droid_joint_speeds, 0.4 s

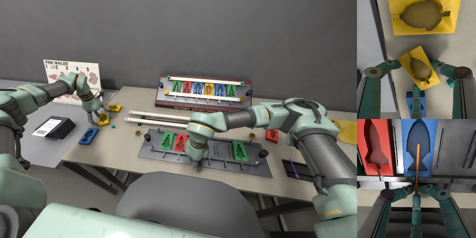R joints 84 16 -96 125 -132 105 14, 340 -16 32, 0 0 -100, -47 -88 0, 10, tips 0 -14 147, 11 7 147, -10 6 144. L joints 91 61 -107 64 -109 90 -86, 516 550 21, 0 0 -100, 50 -87 0, 70, tips 0 43 147, 37 -22 147, -37 -22 147. Torso joints 356. Base. Camera 105 16 541, 68 11 -73, 16 -99 0

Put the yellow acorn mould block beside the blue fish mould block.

[0.03, 0.00, 0.03, 0.01, 0.03, 0.02, -0.01, 0.85, 0.000, -0.017, 0.001, 0.016, 0.010, 0.000, -0.013, 0.007, 0.002, 0.01, 0.00, 0.00, 0.00, 0.00, 0.01, 0.00, 0.64, 0.000, -0.002, -0.004, -0.007, 0.006, -0.004, 0.006, 0.005, -0.004, 0.000, 0.000, 0.000, 0.000]
